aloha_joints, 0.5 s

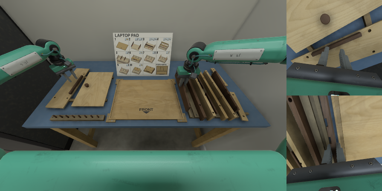R joints 115 46 -122 109 -78 72 -124, 556 -246 73, 0 -1 -100, 1 100 -1, 12. L joints 88 64 -88 86 -91 90 -107, 620 477 66, 0 0 -100, -77 63 0, 29. Torso joints 585. Base. Head 0 52. Camera 130 0 504, 62 0 -79, 0 -100 0
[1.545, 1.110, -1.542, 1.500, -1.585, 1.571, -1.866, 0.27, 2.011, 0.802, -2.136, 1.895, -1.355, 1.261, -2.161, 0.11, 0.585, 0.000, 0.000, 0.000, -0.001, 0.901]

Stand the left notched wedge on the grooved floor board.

[1.543, 1.108, -1.542, 1.496, -1.584, 1.572, -1.507, 0.27, 1.968, 0.526, -2.063, 1.859, -1.309, 1.217, -1.935, 0.00, 0.585, 0.000, 0.000, 0.000, -0.002, 0.901]
